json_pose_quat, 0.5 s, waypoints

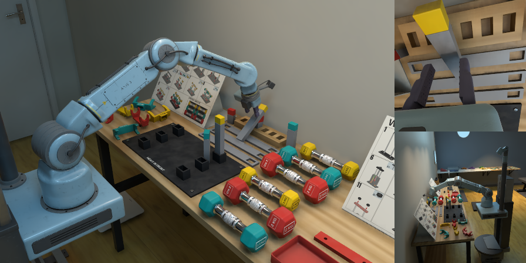R 797 -46 110, 38 3 -93, 4 -100 -2, 40. Base. Camera -183 -962 745, 53 70 -47, 79 -61 -2
{"arm": {"position": [0.797, -0.046, 0.110], "rotation": [0.012, -0.981, -0.019, -0.193], "gripper": 0.040}, "base": [0.000, 0.000, 0.000]}

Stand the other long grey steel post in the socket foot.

{"arm": {"position": [0.812, -0.043, 0.076], "rotation": [0.008, -0.982, -0.016, -0.188]}}
